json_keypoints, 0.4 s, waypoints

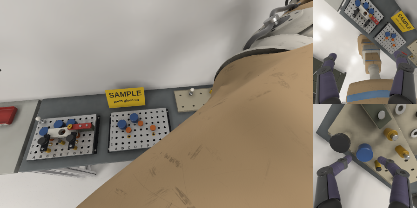R 91 -665 67, 15 0 -99, -4 100 0, 58, tips 0 -38 146, 0 37 147. L 402 77 527, 0 0 -100, 0 -100 0, 126, tips 0 75 146, 0 -74 147. Base. Head -49 60. Camera 57 -54 720, 33 -37 -87, -75 -66 0
{"right": {"points": [72.7, -665.7, 185.9, 92.5, -704.2, 67.4, 89.6, -626.1, 67.2], "thumb": [0.0, -37.7, 146.2], "index": [0.0, 37.1, 146.7]}, "left": {"points": [402.5, 76.5, 647.1, 402.1, 3.8, 526.9, 402.2, 149.9, 527.2], "thumb": [0.0, 74.6, 146.0], "index": [0.0, -74.0, 146.6]}, "base": [0.0, 0.0, 0.000], "head": [-0.852, 1.049]}

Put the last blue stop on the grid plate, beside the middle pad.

{"right": {"points": [74.1, -665.9, 161.2, 93.7, -704.7, 42.6, 90.9, -626.2, 42.5], "thumb": [0.0, -38.5, 146.2], "index": [0.0, 37.4, 146.7]}, "left": {"points": [402.4, 76.4, 647.0, 402.1, 3.5, 526.9, 402.2, 149.6, 527.1]}}
